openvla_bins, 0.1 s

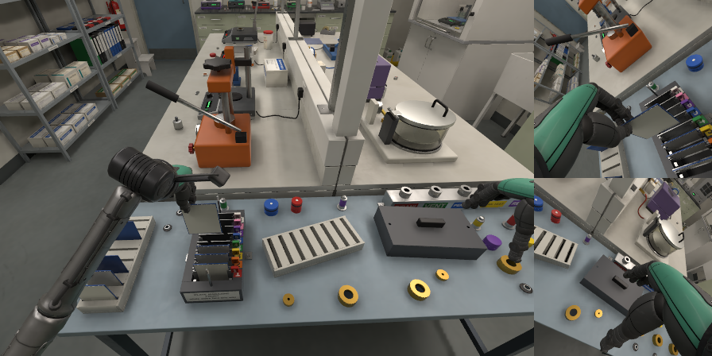R 411 90 464, -1 75 66, -4 -66 75, 96, tips 15 -12 123, 21 106 124, 4 106 125, -13 107 122, -28 104 102. L -176 60 556, -6 71 70, 9 70 -71, 0, tips 15 -41 124, 25 -52 125, 6 -53 125, -10 -42 56, -22 -41 51. Base. Head -2 41. Camera 649, 0 -75 -66

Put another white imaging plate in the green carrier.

128 128 128 128 128 128 255 128 128 128 128 128 128 128 128 128 128 128 128 128 128 128 130 136 135 128 128 128 0 128 128 128 128 128 128 128 128 128 128 128 128 128 128 128 128 128 128 128 128
